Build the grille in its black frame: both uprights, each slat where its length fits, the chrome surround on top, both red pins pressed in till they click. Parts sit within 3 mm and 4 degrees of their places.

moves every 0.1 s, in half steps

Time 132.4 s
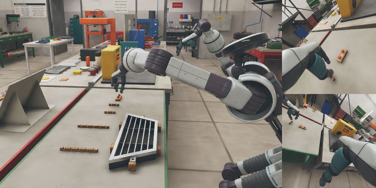C518 R591575729501600500409501541119t521486652i530630654m506630655e685605746 L463626661500600500580500440012t521465653i523419655m509446593e523554538

L493498575501458503500e510506600
L494502573499458502500e510520600
L492502574499460502500e515524604
L492504574499460504500e515534607
L494506573499460504500
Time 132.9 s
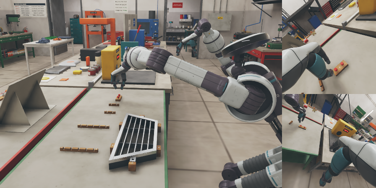C518 R591575729501600500409501541119t521486652i530630654m506630655e685605746 L461626680500600500596500471012t521465653i523419655m509446593e525558563

L495518569499462502500
L497536551499472502500
L498550528499484502500
L497544508
L497522501501498503500
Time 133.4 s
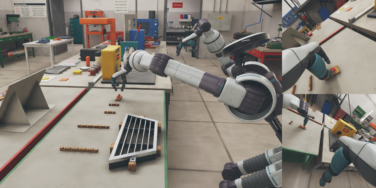C518 R591575730501600500409501541119t521486652i530630654m506630655e686605746 L460634691500600499600500491012t521465653i523419655m509446593e529567581

hold
hold
L502500501
hold
hold
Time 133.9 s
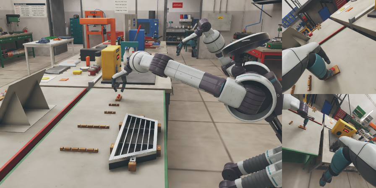C518 R591575730501600500409501541119t521486652i530630654m506630655e686605746 L460635691499600500600501491012t521465653i523419655m509446593e529567581

L503516499
L507530497e498504496
L506540499e498510496
L501534498502500501500e497508498
L500526500
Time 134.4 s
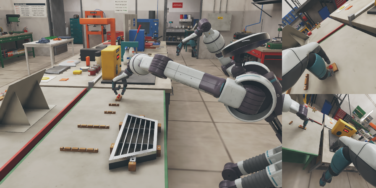C518 R591575729501600500409501541119t521486652i530630654m506630655e685606746 L461642690498600500600502491012t521465653i523419655m509446593e529569580

L500510500
hold
hold
hold
hold
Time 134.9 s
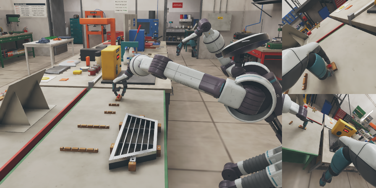C518 R591575729501600500409501541119t521486652i530630654m506630655e685606746 L461643690498600500600502491012t521465653i523419655m509446593e528569580

L497500501t500499500i500502500
Lt500495500i500506500
L498498499
Lt500496500i501506500
Lt500496500i501506500
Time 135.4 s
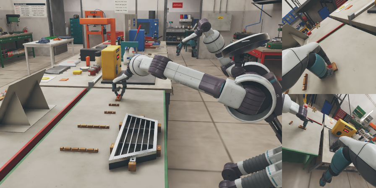C518 R591575729501600500409501541119t521486652i530630654m506630655e685606746 L461643690498600500600502491005t521461653i524426655m509446593e528569580

Li501506500
Lt500499500i500503499
Lt501494498i501508497m500500497
L500500500t501489496i502512495m500501496
L500494500t501487496i502512496
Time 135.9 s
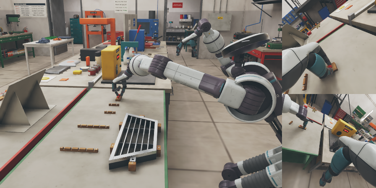C518 R591575729501600500409501541119t521486652i530630654m506630655e685606746 L461643690498600500600502491002t522459653i524428655m509446590e528569580

L500478500i502513496m500500496
L501460498m500500496
L503434492500502500500m500500496
L509418479m500500496e502452472
L519426450500506500500e493438435
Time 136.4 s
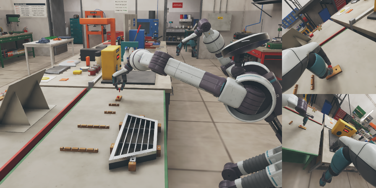C518 R591575730501600500409501541119t521486652i530630654m506630655e685606746 L462629688498600500600502490002t521459653i524429655m509446584e529564577

L532452420500510500500m500500496e481442398
L537482397498512499500e466478371
L539494391499514497500t502487497m500499497e465494361
L539502391499514497500e475494365
L541502392499514497500e488486371
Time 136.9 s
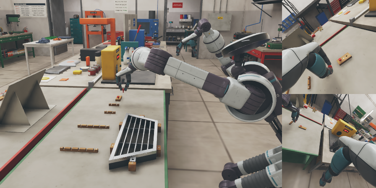C518 R591575729501600500409501541119t521486652i530630654m506630655e686605746 L471624662497600501598503479002t522459653i524428655m509445580e523555546

L544500392499514497500e496486377
L542500391498512496500e501490376
L541500392498512496500e505496381
L541504392498514496500e503520377
L541504392498514499500e504538372
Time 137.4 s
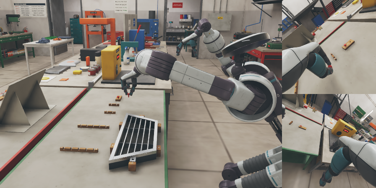C518 R591575730500600500409500541119t521486652i530630654m506630655e686605746 L482624635497600501595503468002t522459653i524428655m509445580e523554515

L540502390498512499500e513534374
L542500391499512497500e517544377
L542502391498514496500e522554377
L541504392498514496500e531548379
L539502391498514499500e543532382
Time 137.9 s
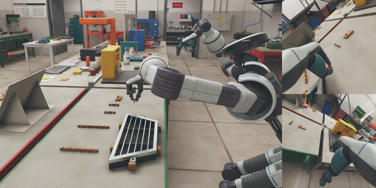C518 R591575729500600500409501541119t521486652i530630654m506630655e686605746 L493624608497600501590503457002t522459653i524428655m509445580e528566484

L541500392499514497500e549544381
L542502391499512497500e551560388
L540512397498512496500e555554397
L534522410498510499500
L523532441498508499500
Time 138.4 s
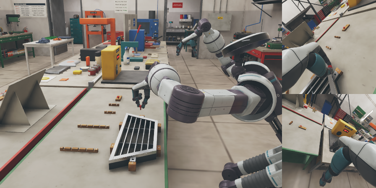C518 R591575729500600500409500541119t521486652i530630654m506630655e686605746 L501626585497600501586503449002t522459653i524428655m509445580e542577456

L511538469
L503530492
L498518499
L499506502
hold
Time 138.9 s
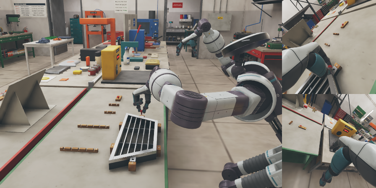C518 R591575730501600500409501541119t521486652i530630654m506630655e686605746 L503632582498600500585502447002t522459653i524428655m509445580e544581452

hold
hold
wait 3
L500502500499500497500
L499506502498500496500
L499510502498500496500
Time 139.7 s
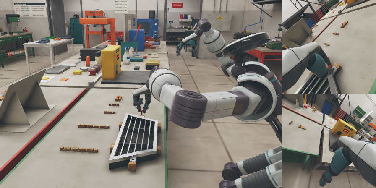C518 R591575729501600500409501541119t521486652i530630654m506630655e686605746 L503632582499600500585500448002t522459653i524428655m509445580e544581453

L499512502
L500512500
L500512500
L500512500
L500512500
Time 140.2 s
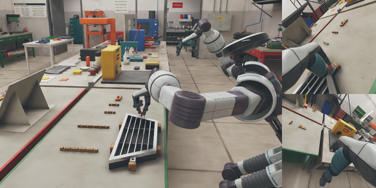C518 R591575729501600500409501541119t521486652i530630654m506630655e686605746 L503635582500600499585499447002t522459653i524428655m509445580e543582453

L500512500
L500512500
L500512500
L500514500
L500512500
